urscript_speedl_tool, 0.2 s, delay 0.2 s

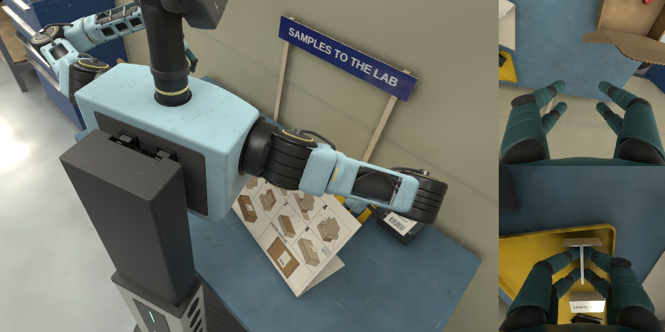R 395 935 650, -7 99 8, -78 0 -62, 0, tips 19 -7 131, 19 7 131, -19 8 131, -19 -7 131. L -185 591 958, 13 96 24, -86 -2 51, 46, tips 18 31 131, 19 -31 131, -19 -31 131, -19 31 131. Base. Camera 956, 4 73 68, 100 -6 0

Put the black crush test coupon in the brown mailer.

speedl(in_tool([-0.023, 0.000, -0.207, 0.01, 0.00, 0.13]), a=5) # right
rq_move(254) # right
set_thumb([0.000, 0.000, 0.000]) # right
set_index([0.000, 0.000, 0.000]) # right
set_middle([0.000, 0.000, 0.000]) # right
set_ring([0.000, 0.000, 0.000]) # right
speedl(in_tool([0.000, 0.000, 0.000, 0.00, 0.00, 0.00]), a=5) # left
rq_move(150) # left
set_thumb([0.000, 0.000, 0.000]) # left
set_index([0.000, 0.000, 0.000]) # left
set_middle([0.000, 0.000, 0.000]) # left
set_ring([0.000, 0.000, 0.000]) # left
set_base([0.000, 0.000, 0.00])
